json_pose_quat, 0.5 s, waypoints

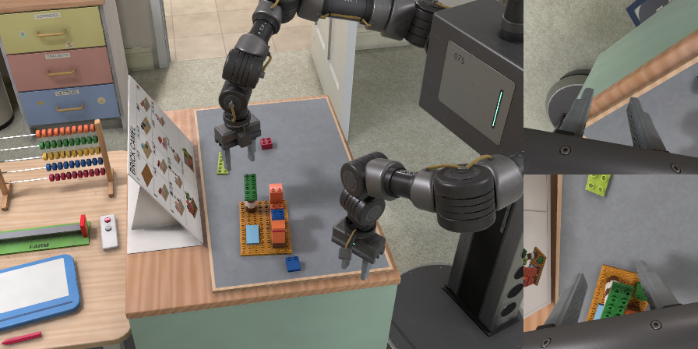R 587 -318 929, 0 0 -100, -100 -7 0, 61. L 498 99 872, 0 0 -100, 37 -93 0, 42. Base. Camera 1137 901 2035, -34 -68 -65, -88 47 -2
{"right": {"position": [0.587, -0.318, 0.929], "rotation": [0.000, 0.732, -0.681, -0.001], "gripper": 0.061}, "left": {"position": [0.498, 0.099, 0.872], "rotation": [0.000, 0.982, 0.190, -0.001], "gripper": 0.042}, "base": [0.000, 0.000, 0.000]}

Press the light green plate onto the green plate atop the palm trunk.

{"right": {"position": [0.577, -0.436, 0.888], "rotation": [0.001, 0.946, -0.324, 0.001], "gripper": 0.110}, "left": {"position": [0.499, 0.099, 0.872], "rotation": [0.001, 0.982, 0.190, -0.002]}}
